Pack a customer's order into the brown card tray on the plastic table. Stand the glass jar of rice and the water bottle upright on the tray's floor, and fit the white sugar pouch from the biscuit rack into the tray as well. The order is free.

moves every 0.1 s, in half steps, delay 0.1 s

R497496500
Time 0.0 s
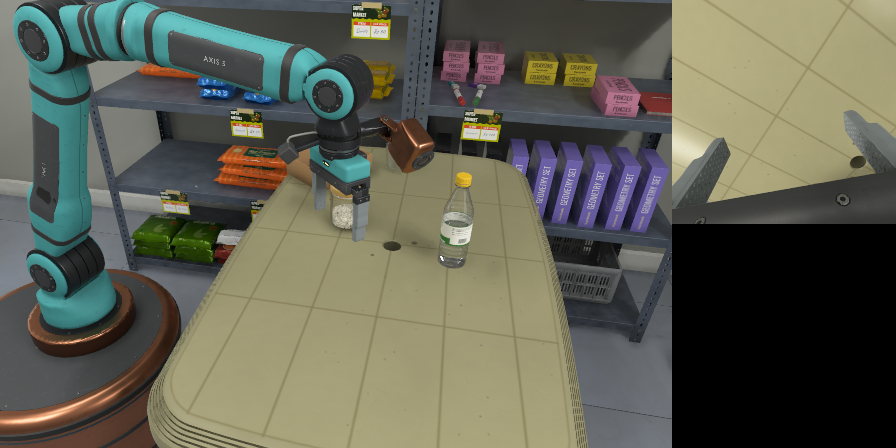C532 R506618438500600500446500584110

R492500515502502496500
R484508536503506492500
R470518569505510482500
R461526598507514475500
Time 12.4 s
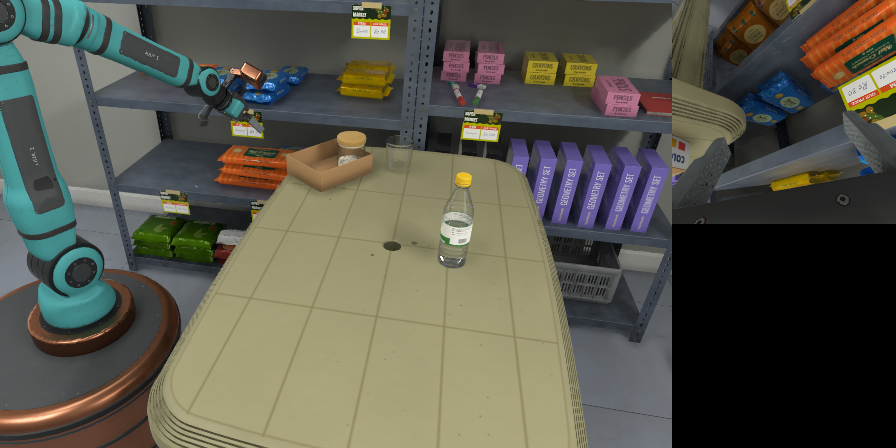C532 R433655641542574553424498564109

R417632539496474498500
R423640536499480498500
R433634533500484500500
R440624529500488500500
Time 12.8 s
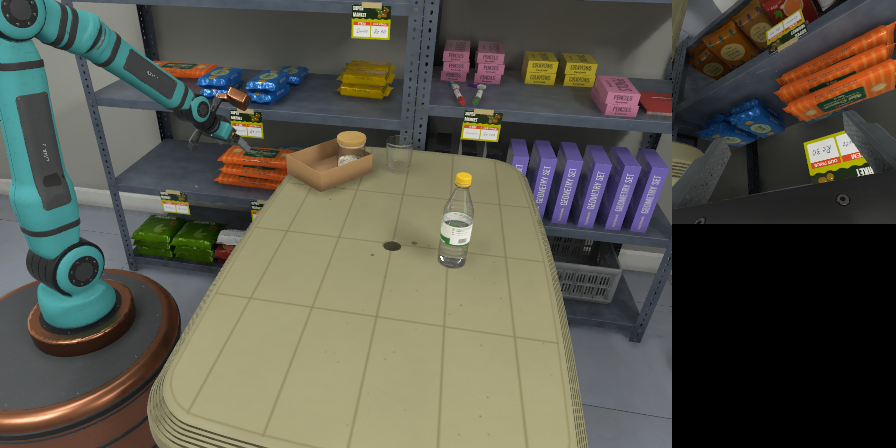C532 R420678648535574557415501552109

R442618527500490500500
R436630530500490500500
R434642531500488500500
R433648533501486502500
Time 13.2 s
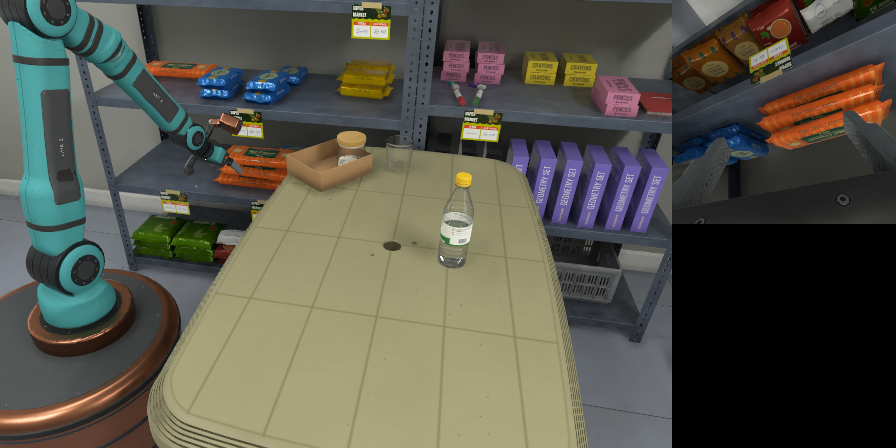C532 R410700653532574559412501547109

R433650533501486502500
R433648533501488502500
R436648533501490502500
R441648536503492503500
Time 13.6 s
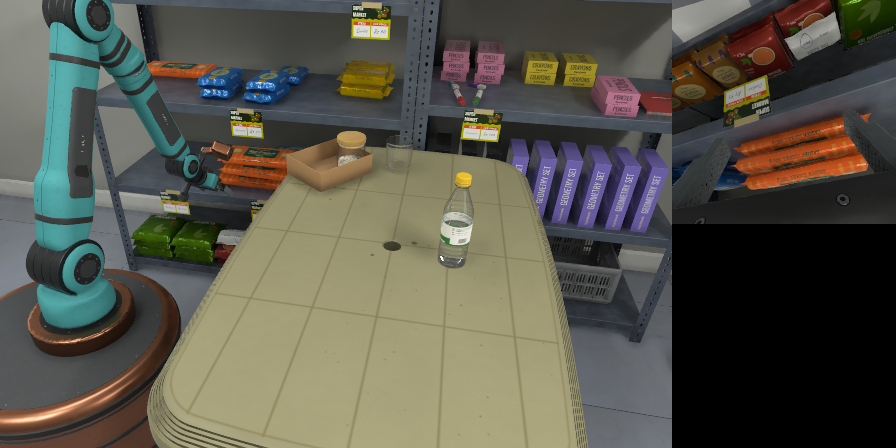C532 R398727659527574561408501540109

R448648538504498502500
R456648541506504500500
R465646542509510498500
R478644541507516496500
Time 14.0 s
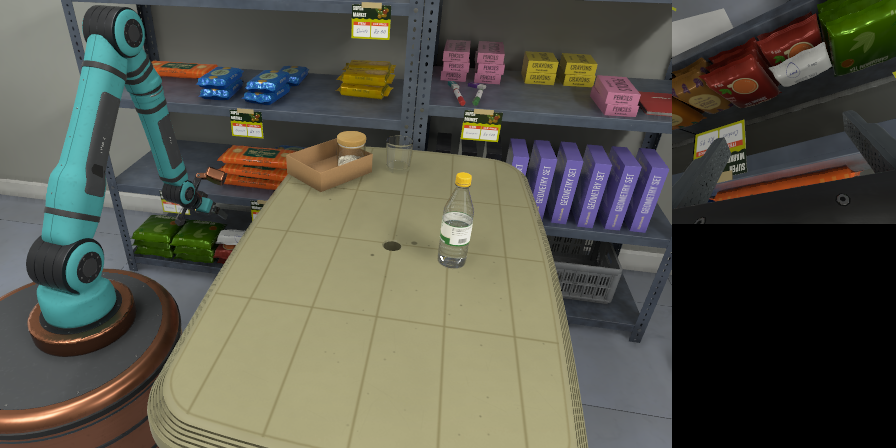C532 R389753666527573563408499540109

R485640540508522493500
R489632539508524493500
R491618535508522493500
R493592528507516496500
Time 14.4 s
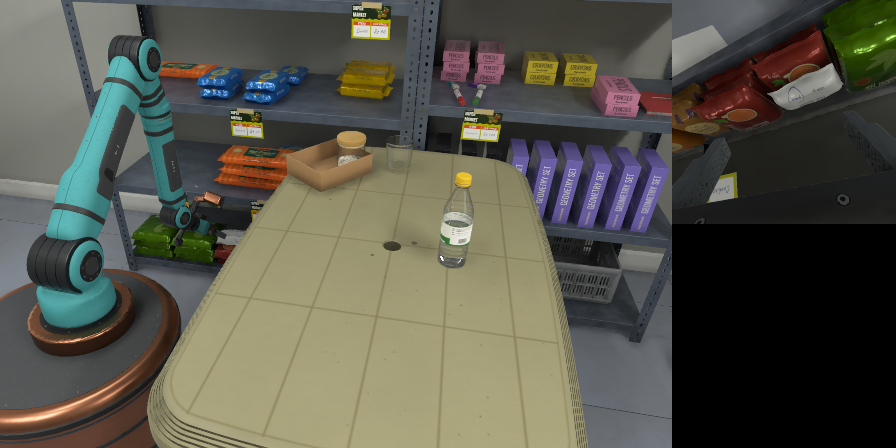C532 R386778673537569562414500551109

R495562518506510498500
R497530508
hold
hold
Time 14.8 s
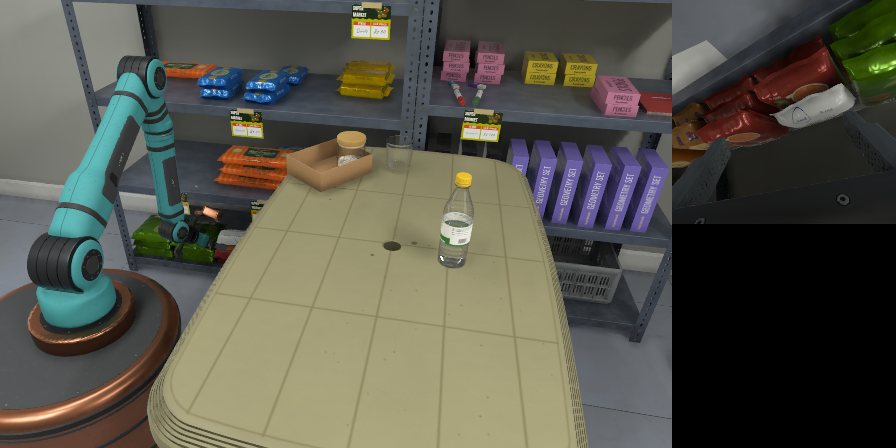C532 R386789676542567562417500556109

hold
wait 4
R504502523506500492500
R507508547514500482500
R511516576523500472500
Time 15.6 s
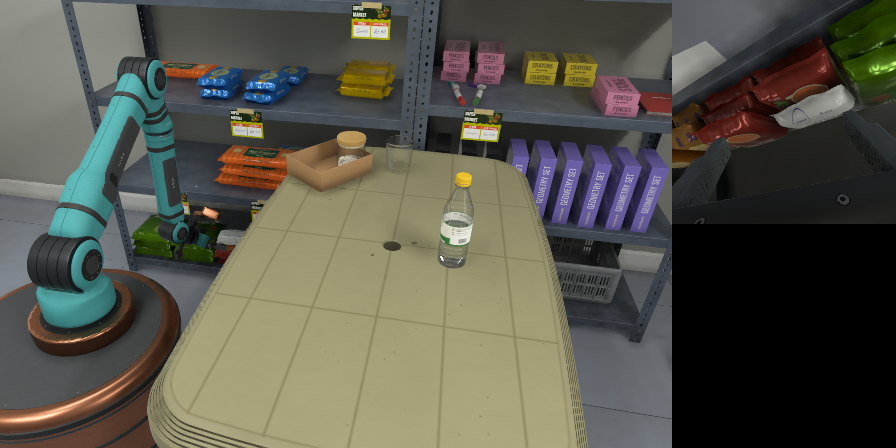C532 R386789678543565563417501556109

R511518591529500466500
R512520599531498462500
R512520601531498462500
R519518600529498466500
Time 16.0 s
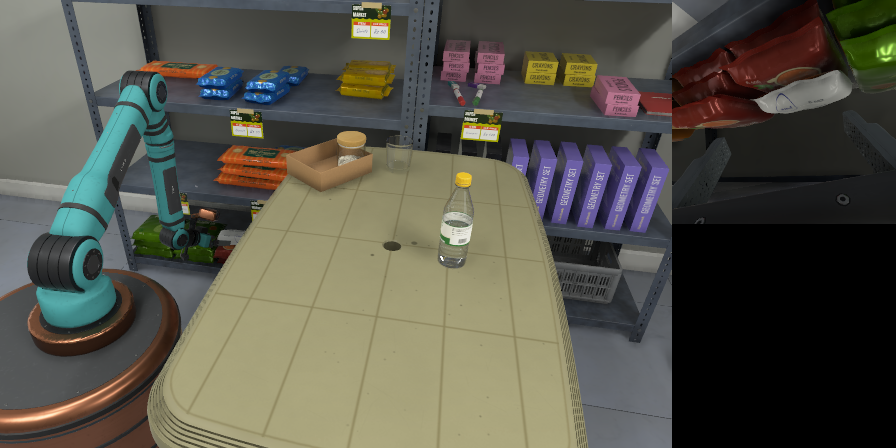C532 R388793694554544572418508556109

R526516599524498473500
R540512590517498483500
R546508582
R551510570500500500500
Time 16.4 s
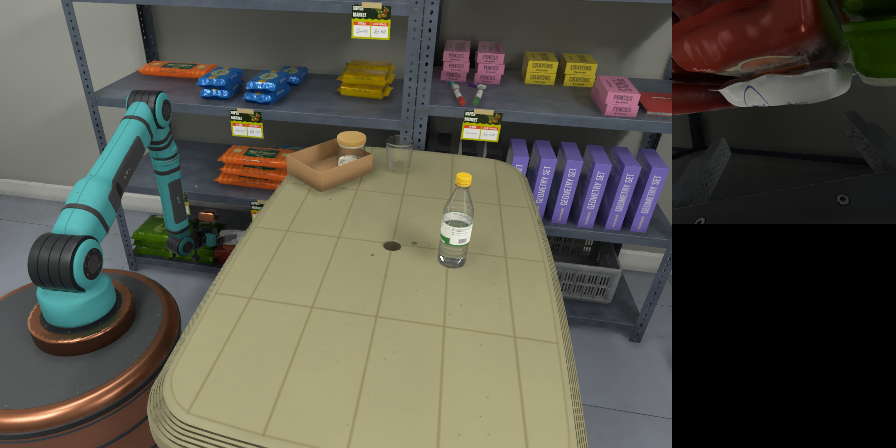C532 R393797711558526577419514557109

R543516558492500507500
R528526534484500512500
R512530508481500514500
R497522481484500512500
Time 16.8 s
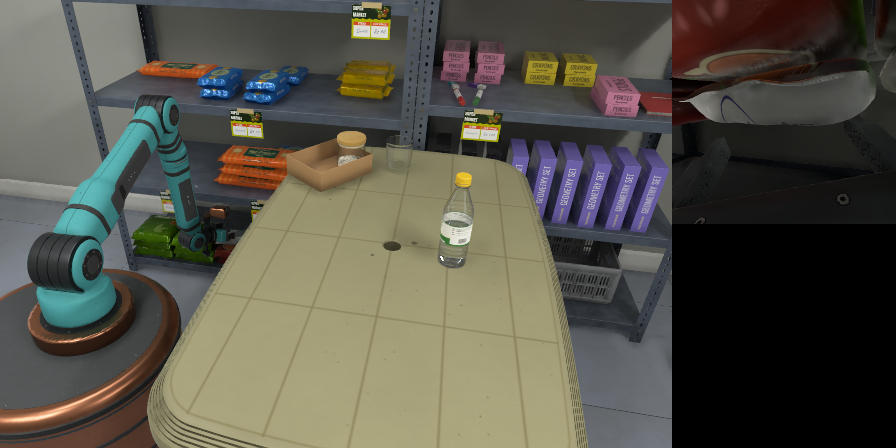C532 R400801720557533575419514556109

R488510465
R486502457
R489500451
R495498449
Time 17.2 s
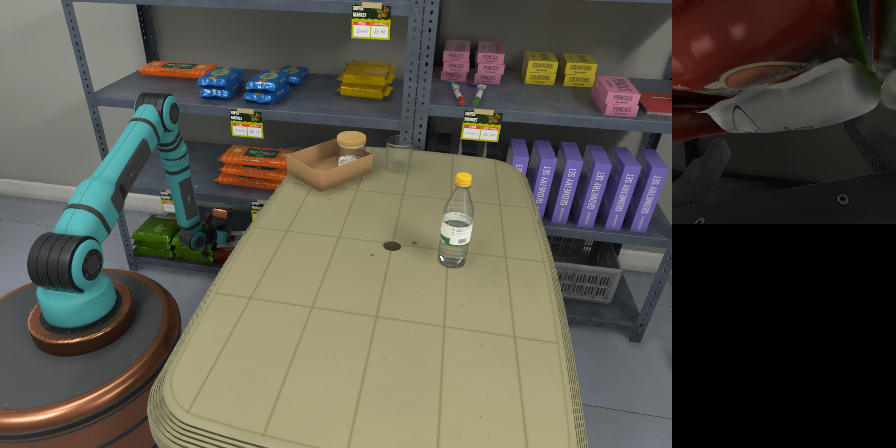C532 R398803715556539573418513556109

R499498448
R505498448
R510498451
R514496453
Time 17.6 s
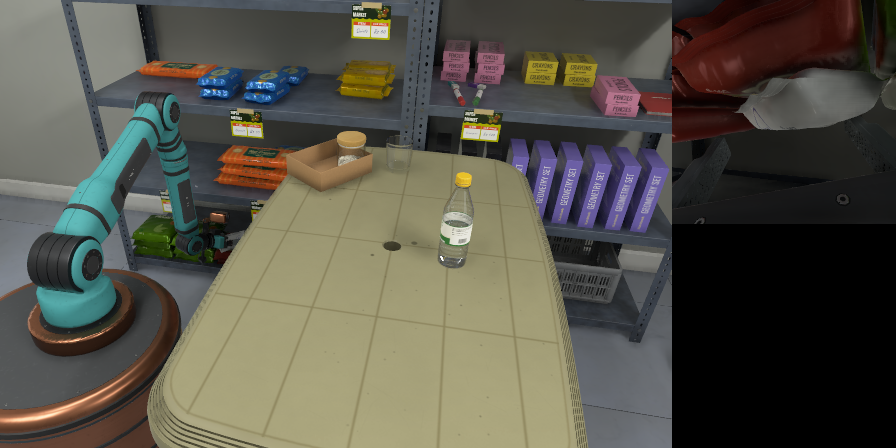C532 R398803706556539573418513556109

R516494457
R515482466
R509468476498500501500
R487464485496502511500
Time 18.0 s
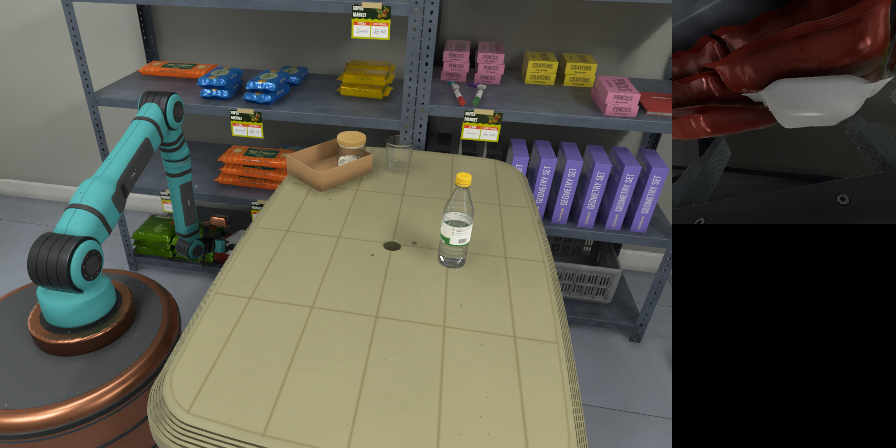C532 R400802699556539573418513556109

R466472485493502522500
R450490485490502531500
R450504485490502531500
R467508489492502521500
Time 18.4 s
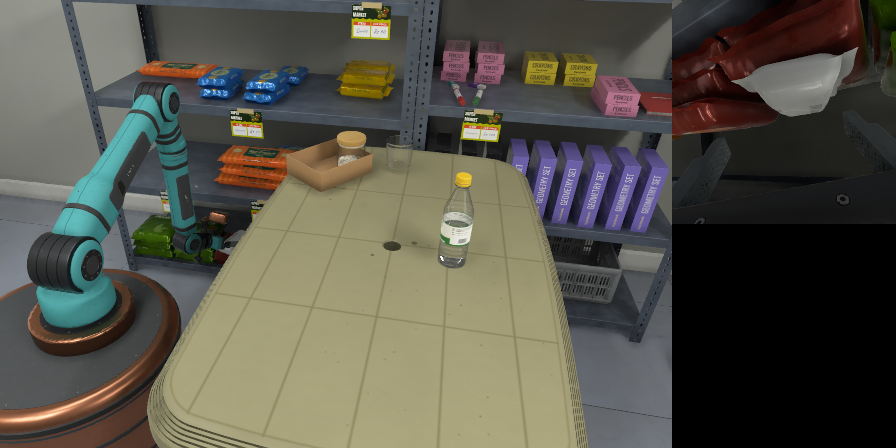C532 R395798697551549571417505556109

hold
R496498498
hold
hold
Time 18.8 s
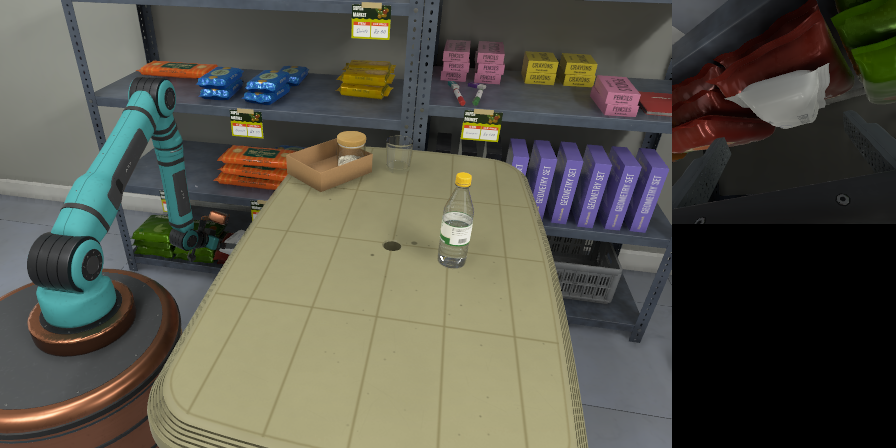C532 R392800696548554569417501556109

hold
R509504516501498502500
R519512531501494502500
R527518546501492502500
R528520547500490500500
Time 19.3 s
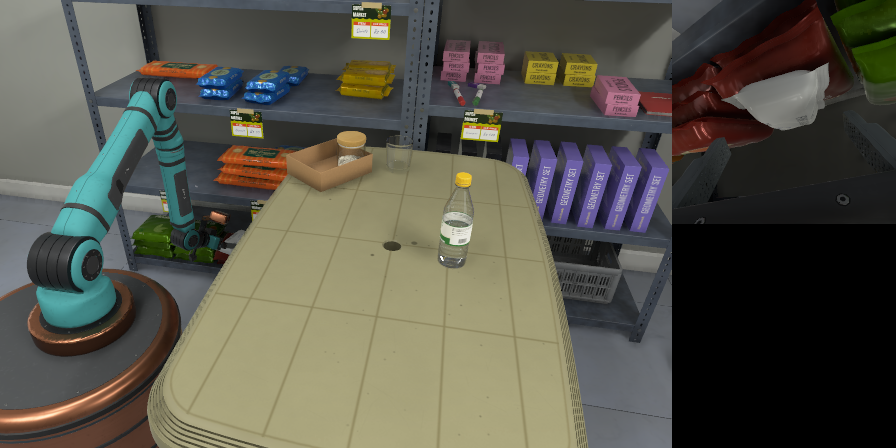C532 R393801699546555570416500555109

R527518548500492500500
R526522544500492500500
R522522540
R521522532
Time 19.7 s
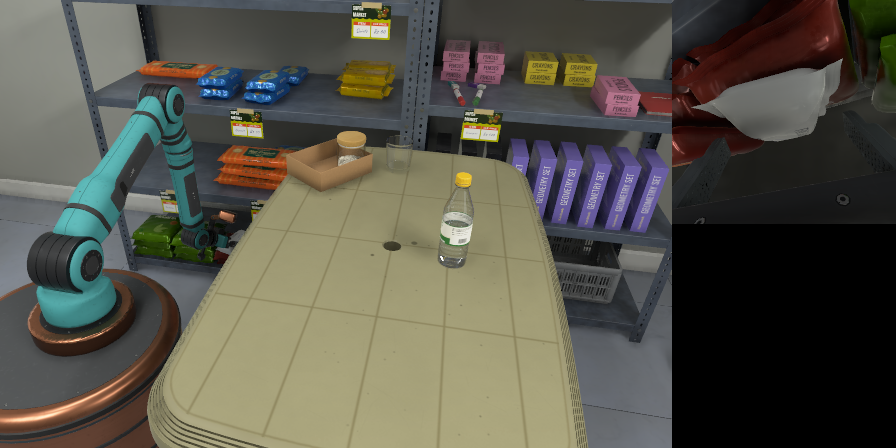C532 R398805707542555572414500551109

R515520526
R514518522
R508510515
hold
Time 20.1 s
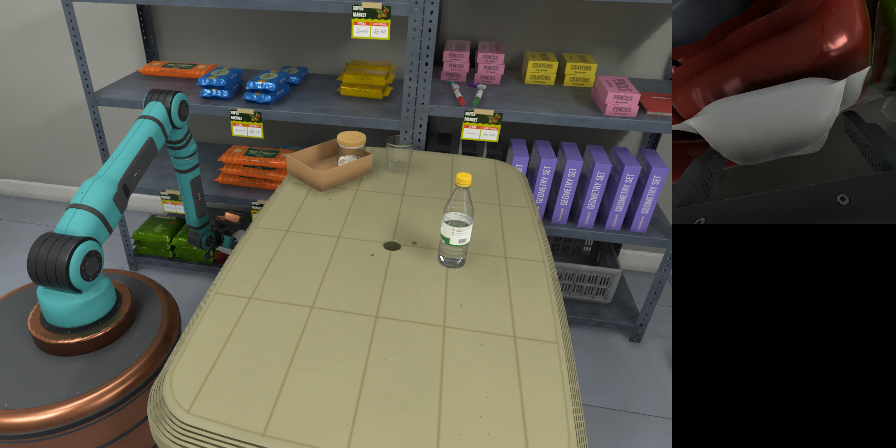C532 R401810712542555572413500550109

R500498500
R499498498500500500495
hold
R500496500500500500495
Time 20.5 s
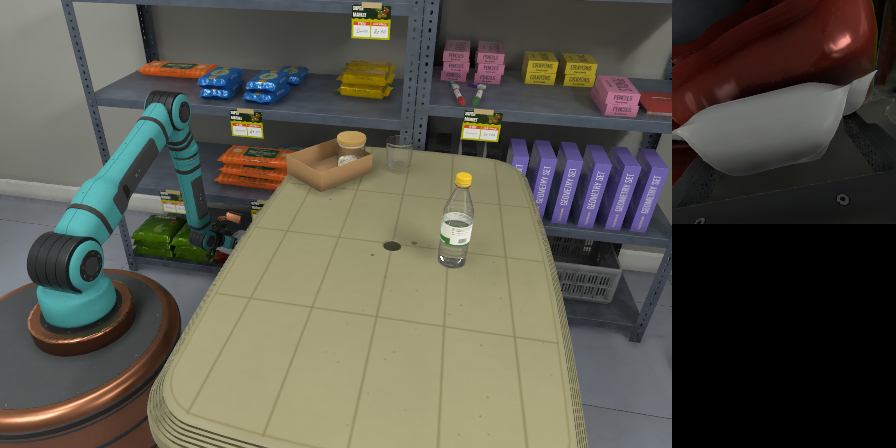C532 R401810713542555572413500550104

hold
R500496500500500500495
hold
R499498498500500500495
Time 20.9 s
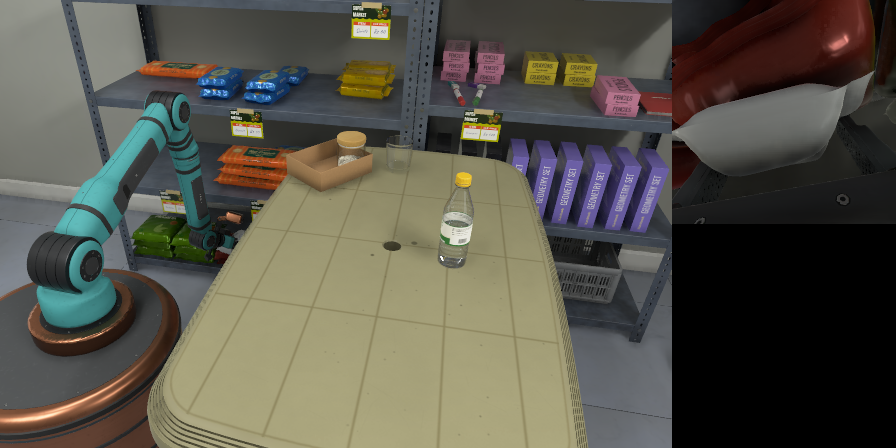C532 R401810713542555572413500550094

hold
R500496500500500500495
hold
R500494500502500499495
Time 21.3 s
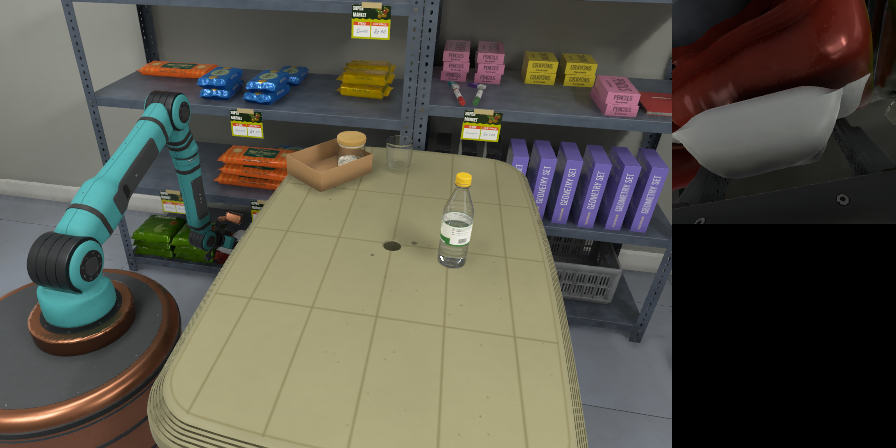C532 R401810713542555572413500550086

hold
R500496497500500500495
R502496499500500500500
R500496500500500500495
